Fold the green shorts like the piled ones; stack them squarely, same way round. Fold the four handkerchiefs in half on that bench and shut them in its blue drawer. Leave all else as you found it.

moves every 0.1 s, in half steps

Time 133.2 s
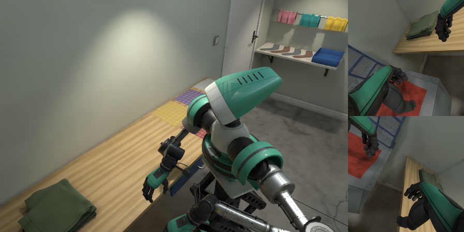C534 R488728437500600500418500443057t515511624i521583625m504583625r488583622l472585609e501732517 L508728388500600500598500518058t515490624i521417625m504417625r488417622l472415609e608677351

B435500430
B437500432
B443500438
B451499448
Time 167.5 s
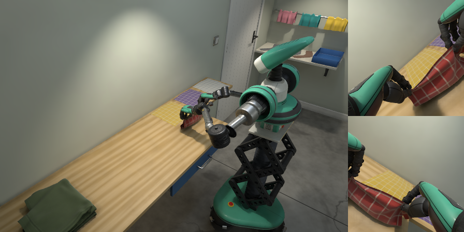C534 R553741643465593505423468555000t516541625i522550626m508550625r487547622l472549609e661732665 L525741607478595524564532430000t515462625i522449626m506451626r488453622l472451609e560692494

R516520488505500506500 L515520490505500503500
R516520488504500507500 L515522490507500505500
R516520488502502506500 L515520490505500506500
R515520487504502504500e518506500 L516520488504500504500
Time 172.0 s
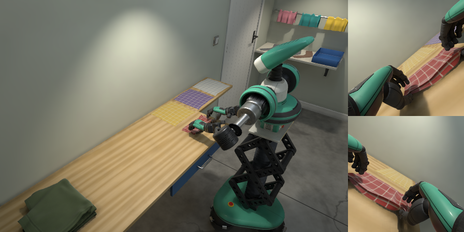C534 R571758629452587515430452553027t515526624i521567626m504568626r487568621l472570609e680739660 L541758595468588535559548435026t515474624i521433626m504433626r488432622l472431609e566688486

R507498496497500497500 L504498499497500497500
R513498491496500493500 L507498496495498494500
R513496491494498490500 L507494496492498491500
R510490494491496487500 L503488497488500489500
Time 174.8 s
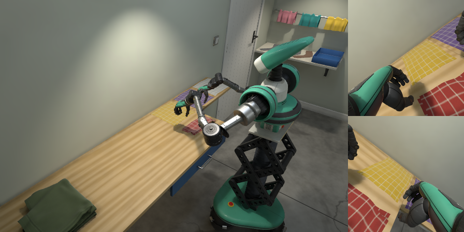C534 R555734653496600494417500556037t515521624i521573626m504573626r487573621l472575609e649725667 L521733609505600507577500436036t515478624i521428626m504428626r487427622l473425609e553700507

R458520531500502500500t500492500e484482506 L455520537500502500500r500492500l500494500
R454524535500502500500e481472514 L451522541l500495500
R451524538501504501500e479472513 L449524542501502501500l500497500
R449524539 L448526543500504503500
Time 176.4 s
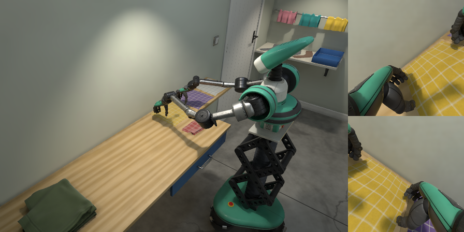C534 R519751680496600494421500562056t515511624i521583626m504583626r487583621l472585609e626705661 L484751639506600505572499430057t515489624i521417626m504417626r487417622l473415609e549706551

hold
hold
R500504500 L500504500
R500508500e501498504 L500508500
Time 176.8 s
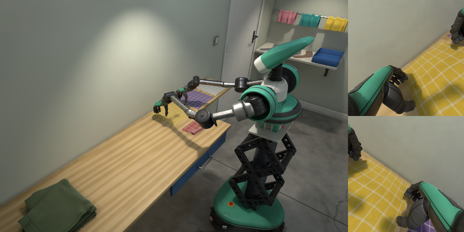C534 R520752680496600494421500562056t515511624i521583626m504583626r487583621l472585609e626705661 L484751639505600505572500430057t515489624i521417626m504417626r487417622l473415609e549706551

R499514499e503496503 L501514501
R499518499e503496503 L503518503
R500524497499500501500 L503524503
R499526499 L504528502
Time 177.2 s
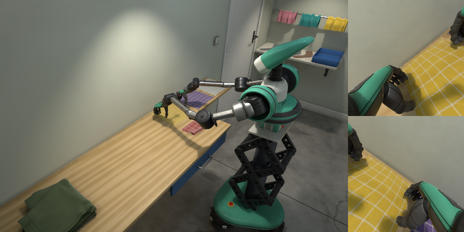C534 R519756680495600494421500562056t515511624i521583626m504583626r487583621l472585609e626705661 L484755640506600505572500431057t515489624i521417626m504417626r487417622l473415609e550707552

R499526499e500498497 L501524501
R499522499e500494500 L501520501
R500516500e500496503 L501516501
R499510499e500496500 L501512501
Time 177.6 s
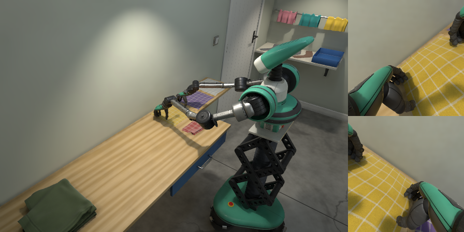C534 R519761679495600493421500562056t515511624i521583626m504583626r487583621l472585609e626705661 L485760640506600505572500431057t515489624i521417626m504417626r487417622l473415609e551708553

R500504500 L501506501
hold
R501500499 L501500499
hold
R500500500
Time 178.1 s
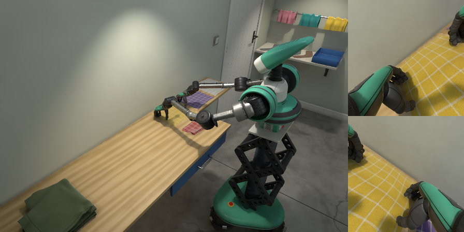C534 R519761679495600493421500562056t515511624i521583626m504583626r487583621l472585609e626704661 L485761640505600506572500431057t515489624i521417626m504417626r487417622l473415609e551709553

R500502500 L500502500m500500499
R500504500 L500504500
R500506500
R499506499 L501504499
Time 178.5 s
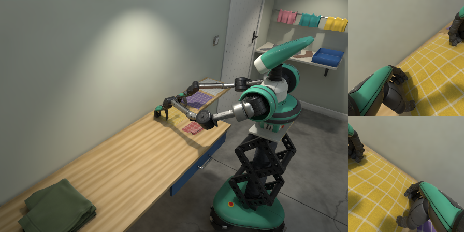C534 R519762679495600494421500562056t515511624i521583626m504582625r487583621l472585609e625704660 L485761640505600506572500431057t515489624i521417626m504417625r487417622l473415609e551709553

L500506500
R501506499 L500506500
R500506500500500500500m501501500 Lm500501501
hold
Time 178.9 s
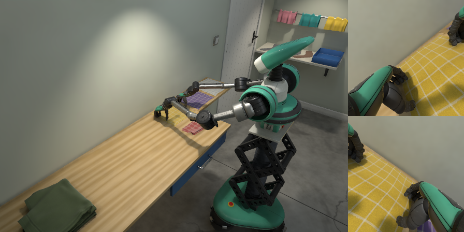C534 R519762679494600494421499562056t515511624i521583626m504582625r487583621l472585609e625705660 L485761640505600506572501431057t515489624i521417626m504417624r487417622l473415609e551709553

hold
R501504499 Lm500500501
Rm500502501
hold
R500504500t500503500i500498500m500498501r500497500l500498500 Lt500497500i500502500m500503501r500503500l500502500
Rt500505500i500495500m500495500r500495500l500496500 Lt500495500i500505500m500505501r500505500l500504500
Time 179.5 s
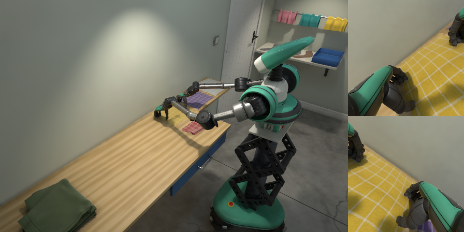C534 R519762679494600494421499562056t515511624i521582626m504583625r487583621l472585609e626705660 L485761640505600506572501431057t515489624i521417626m504417625r487417622l473415609e551709553

Rt500505500l500496500 Lt500495500m500505500r500505500l500504500
Rt500504500i500495500m500495500r500495500l500496500 Lt500495500i500505500m500505500r500505500l500504500
Rt500504500i500494500m500496501r500495500l500496500 Lt500496500i500505500m500505500r500505500l500504500
R500506500t500504500i500494500m500496501r500495500l500496500 L503506500t500496500i500506500r500505500l500504500
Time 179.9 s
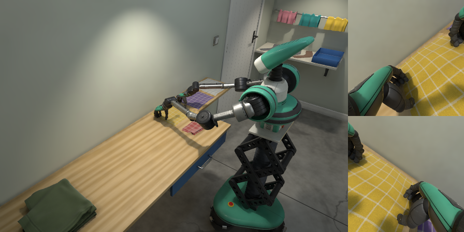C534 R519762679494600494421499562045t515516624i521576626m504578625r487576621l472579609e626705660 L485761640505600506572501431045t515483624i521424626m504422625r487424622l473421609e551709553

Rt500504500i500494500m500496500r500495500l500496500 Lt500496500i500506500m500504501r500506500l500504500
Rt500504500i500494500m500495500r500495500l500496500 Lt500496500i500506500m500504501r500506500l500504500
Rt500504500i500494500m500495500r500495500l500496500 Lt500496500i500506500m500504501r500506500l500504500
Rt500504500i500494500r500496500l500495500 Lt500496500i500506500m500505500r500506500l500504500
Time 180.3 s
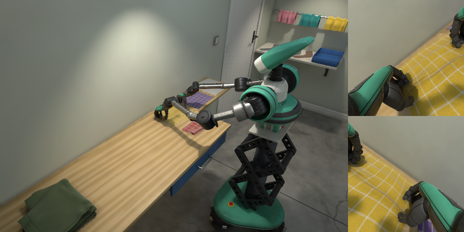C534 R519762679494600494421499562035t515520625i521568626m504572625r487570621l472574609e625705660 L485761640505600506572501431034t515479624i521432626m504427625r487431622l473426609e551709553

Rt500505500i500494500m500496501r500496500l500495500 L500508500t500496500i500506500m500505500r500506500l500505500
R500508500t500505500i500494500m500496501r500496500l500495500 Lt500495500i500506500r500506500l500505500
Rt500505500i500494500m500496501r500496500l500495500 Lt500495500i500506500m500504501r500506500l500505500
Rt500505500i500494500m500495500r500496500l500494500 Lt500495500i500506500m500504501r500506500l500505500
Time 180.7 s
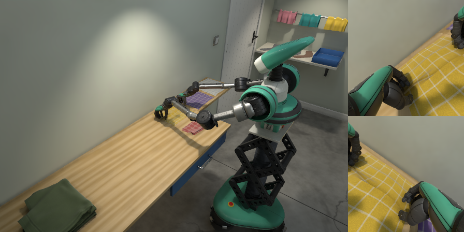C534 R519762679494600494421499561024t515525625i521560626m504567625r487565621l472567609e625704660 L485761640505600506572500431024t515474625i521439626m504433625r487439622l472432609e551709553

Rt500506500i500493500m500495500r500496500l501494500 Lt500495500i500507500m500504501r500506500l500505500
R501506501t500506499i500493499m500495500r500496500l501494500 Lt500495500i500507500m500504501r500506499l500506500
Rt500506499i500493499m500496500r500495500l500494500 Lt500494499i500507499m500504500r500506499l500506500
R501508501t500505500i500494499m500496500r500495500l500494500 Lt500494500i500508499m500504501r500506500l500506500
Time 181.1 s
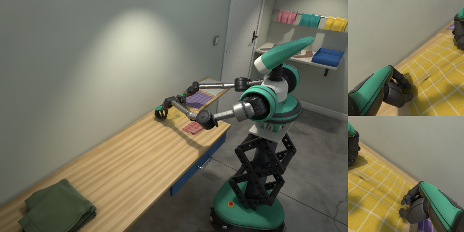C534 R519762679494600494421499561012t516530624i521553626m504562625r487560621l473561609e625705660 L485761641505600506572500431013t515470625i521446626m504438625r487446622l472438609e551709553

Ri500495499m500496500r500495500l500494500 Lt500494500i500507499m500504501r500505500l500506500
Rt500504500i500496499m500497501r500495500l500494500 Lt500494500m500504501r500505500l500506500
Rt500505500m499497501r500495500l500494500 Lt500493499m500505500l500506500
Rt500506500m499496501r500495500l500495500 L499508499t500492499m500505500l501506500
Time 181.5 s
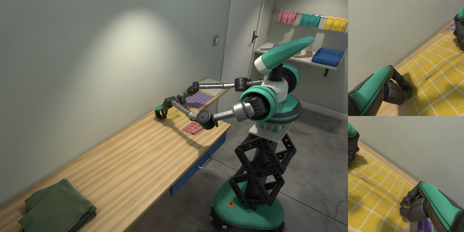C534 R519762679494600494421499561004t515534625i521549625m504557625r487554621l472553610e625705660 L485761641505600506572501430002t515465625i521453624m504443625r487452622l472446610e551709553

Rt500507499m500496500r500495500 Lt500493499m500505500
Rt500502499m500495500r501495500 Lt500492499m500499500
Rm500495500 Lt500491499
Rm500495500 Lt500490499
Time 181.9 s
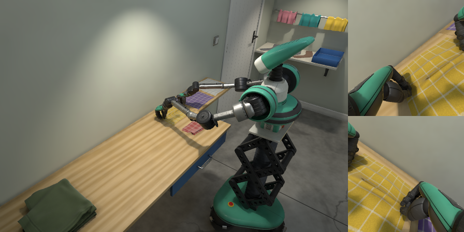C534 R519762679494600494421499561001t515534625i521549625m504551625r488547622l472549610e625705660 L485761640505600506572500430000t515462626i521453625m504445625r487453622l473451610e551709553

Rt500504499i500499500m501500500 Lt501488496i499504498m500503499
Rt501519494i499492497m500497498 Lt503474488i498512494m500508497
Rt503533486i498485493m501494496 Lt506461478i497520490m500512495
Rt505542478i497479489m501490495 Lt508459476i496520489m500511495
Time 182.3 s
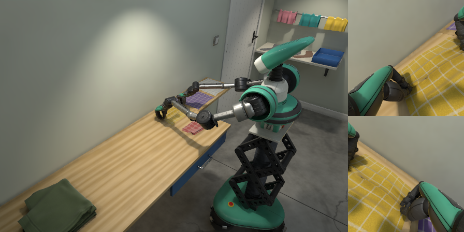C534 R519762679494600494421499561000t515535625i521549625m504551625r488546621l472549610e625705660 L485761640505600506572500431000t512458624i522456623m504447624r487453622l473451610e551709553

Lt508463478i496516491
Ri497478488
R499508501t506539478i496477488m499489494 L499506499i497516491
L499508499
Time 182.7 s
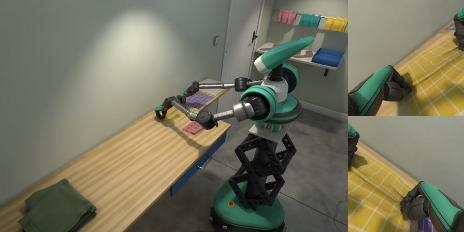C534 R519762679494600494421499561000t515538624i522550626m507551625r488546621l472549610e625705660 L485761641505600506572500430000t511454623i521457623m502447624r487453622l473451610e551709553

hold
R500506500t505539478
L500508500
R500508500
R499508499 L500508500
hold
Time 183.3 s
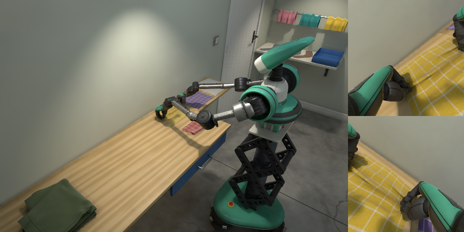C534 R518762679494600494421499562000t516538624i522550626m508550625r488546621l472549610e625704660 L485761641505600506572500431000t511454623i521458623m502446624r487453622l473451610e551709553

hold
L501508502
hold
R497508500
hold
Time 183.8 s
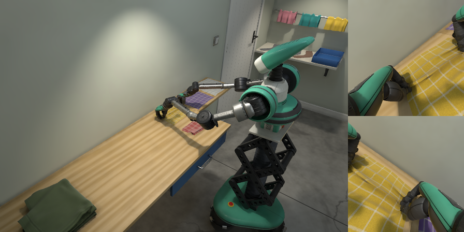C534 R518762678494600494421499561000t516538624i522550626m508550625r488546621l472549610e625704659 L486761641505600506572500431000t511454623i521458623m502446624r487453622l473451610e551709553

R499506498
L501508502
hold
R500508500 L501508502
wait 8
R499504501 L501504501
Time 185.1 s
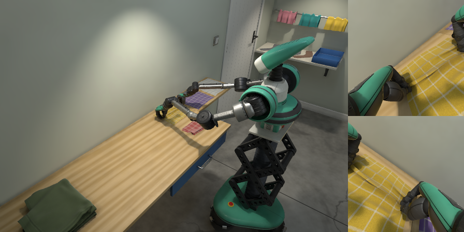C534 R518762678494600494421499562000t516538624i522550626m508550625r488546621l472549610e625704659 L486761641505600506572500431000t511453623i521458623m502446624r487453622l473451610e551709554

R499502501 L501502501
R500496500e500492506 L499496501
R500490500e501488510 L500490500
R501484501 L500484500m503511495
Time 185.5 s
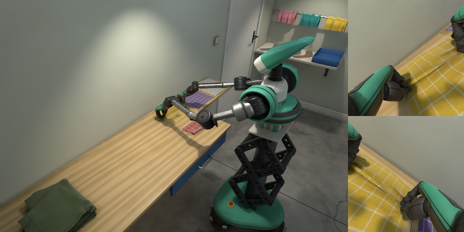C534 R518761678495600494421500562000t516538624i522550626m508550625r488546621l472549610e625703660 L486760641506600505572500430000t511452622i521457623m502446625r487453622l473451610e551709553

R500482500 L500482500
R500480500499502499500 L499480501
R500480500 L501482501
R501482499 L500484500
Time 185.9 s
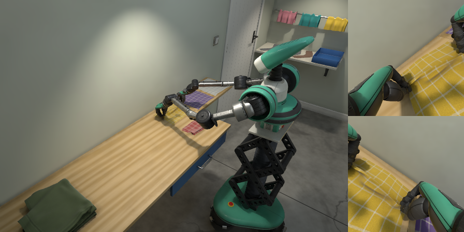C534 R518758678495600493422500562000t516538624i522550626m508550625r488546621l472549610e625702661 L486757641505600506572500431000t512452622i521457623m504445625r487453622l473451610e551708553

R501486499 L500486500
R500488500 L500488500
L500492500
R500496500 L500496500
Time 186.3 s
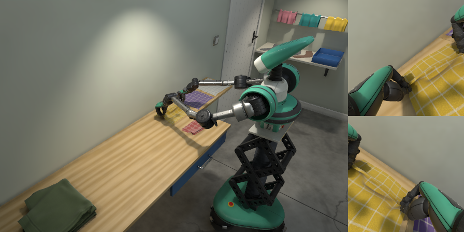C534 R518755678495600493422500562000t516538624i522550626m508550625r488546621l472549610e625701662 L486755641505600506572500431000t512452622i521457623m504445625r487453622l473451610e550707553

hold
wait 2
R501492501 L500492500
R501484501 L500482500
R501472501 L500472500501500499500
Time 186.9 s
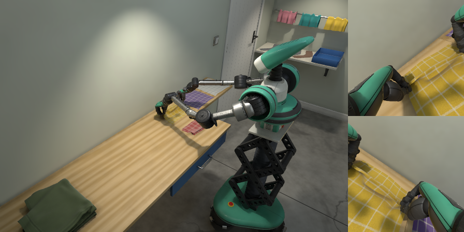C534 R518754678495600493422500562000t516538624i522550626m508550625r488546621l472549610e625701662 L486753641506600505572500431000t512452622i521457623m504445625r487453622l473451610e550707553

R501466499 L501466499
R501460499 L501458499
R501456499 L500456500
R501454501 L500456500500502500500
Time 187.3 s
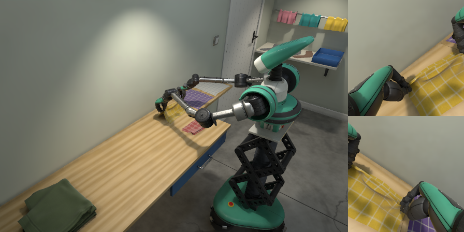C534 R518746678495600493422500562000t516538624i522550626m508550625r488546621l472549610e625699664 L486745641506600506572500430000t512452622i521457623m504445625r487453622l473451610e549704552

R501458501 L499458499
R501462501500498500500 L499460499
R501464499 L499462499
R501466499 L500466497
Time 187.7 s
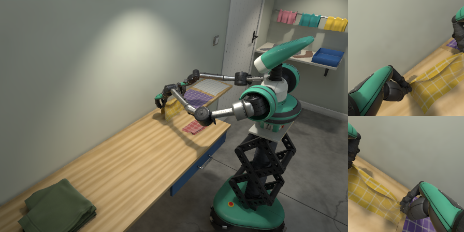C534 R518738679495600493421500562000t516538624i522550626m508550625r488546621l472549610e626696666 L485737641506600506571500430000t512452622i521457623m504445625r487453622l473451610e547702552

R503468497501500501500 L502468496501500501500
R507470493503500503500 L508470491503498503500
R513470488504498504500e517500522 L515470487504498504500
R522474480504498504500e525504528 L524474479504498504500
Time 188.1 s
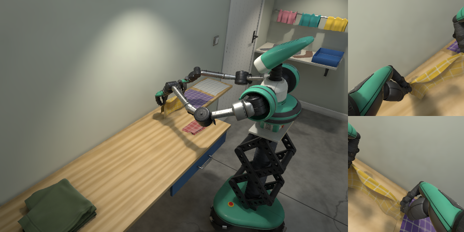C534 R519732678493600495421498562000t516538624i522550626m508550625r488546621l472549610e627695669 L486731640504600507572502431000t512452622i521457623m504445625r487453622l473451610e547701548

R528476475504498504500 L530476474504498504500
R531484472504500504500 L533482471505498503500
R530488474504500505500 L533488471505498503500e502506445
R528494475504498504500 L531494472504498504500
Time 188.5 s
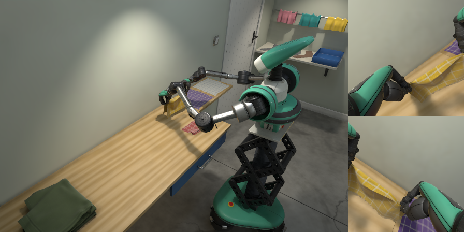C534 R525728673489599498421493561000t516538624i522550626m508550625r488546621l472549610e633698674 L492727635501599511573507432000t512452622i521457623m504445625r487453622l473451610e547703538

R528498478503498503500 L530498474503498503500
R527500476 L530500476503500503500
R528500478501500501500 L528500475
R528502475503500503500 L530500474501500501500
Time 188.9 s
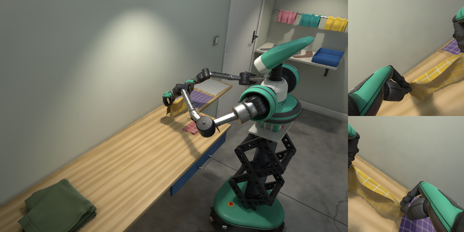C534 R531727667487599500421489560000t516538624i522550626m508550625r488546621l472549610e637701677 L499727629497599513573511433000t512452622i521457623m504445625r487453622l473451610e548704529

R530500476503500503500 L530500474503498503500
R530500474503498503500 L531500475
R531500475 L531500475504498502500
R530502474501500501500 L533500474
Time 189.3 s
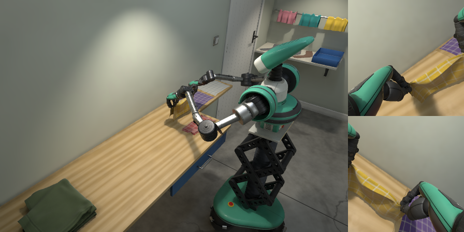C534 R537727662484599502421486559000t516538624i522550626m508550625r488546621l472549610e641704678 L505727623495599516574514434000t512452622i521457623m504445625r487453622l473451610e550705520

R531504475503500503500 L531502472501500501500
R530502474e519508510 L532502472503500503500
R533502474503500503500e519506510 L534502472
R533502474503500503500e518508508 L534504472503500503500
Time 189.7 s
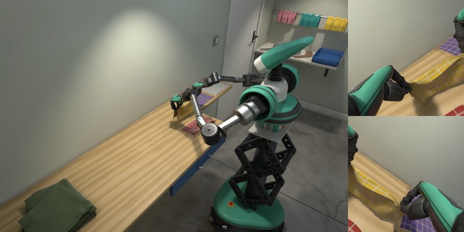C534 R543728657482598504421483559000t516538624i522550626m508550625r488546621l472549610e645706680 L512727618493598518574517435000t512452622i521457623m504445625r487453622l473451610e553703512

R534504472 L534504472
R531504475501500501500 L531504475501498501500
R525504478 L527502479501498501500
R519504483501498501500 L521502484
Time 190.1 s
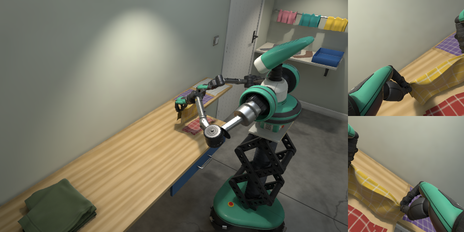C534 R550729652480598505421481559000t516538624i522550626m508550625r488546621l472549610e648709681 L518728613491598519574519436000t512452622i521457623m504445625r487453622l473451610e556700504

R515502490 L513502488501500501500
L507502493
hold
hold
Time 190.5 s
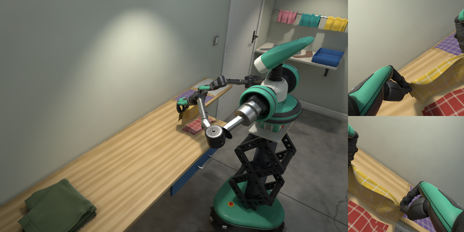C534 R552729650479598505421480558000t516538624i522550626m508550625r488546621l472549610e649709681 L520728611491598520574520436000t512452622i521457623m504445625r487453622l473451610e556699501

hold
hold
R501498499
hold
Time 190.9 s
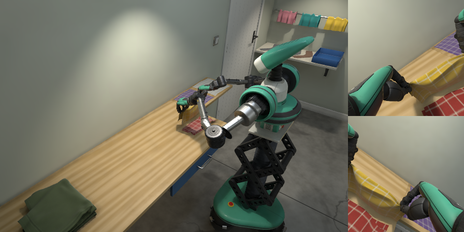C534 R552729650480598505421481558000t516538624i522550626m508550625r488546621l472549610e649709681 L520729611491598520574520436000t512452622i521457623m504445625r487453622l473451610e556699502

hold
R500500500
hold
hold
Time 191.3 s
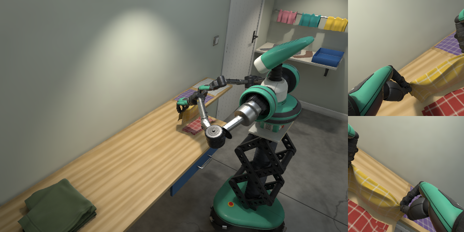C534 R552729650480598505421481558000t516538624i522550626m508550625r488546621l472549610e649709681 L520729611491598520574520436000t512452622i521457623m504445625r487453622l473451610e556699502

hold
R501504499501500501500 L500502500
R501508499 L501508499501500501500
R501514499501500501500 L501514499501502501500
R503518497501498504500 L503518497503502503500
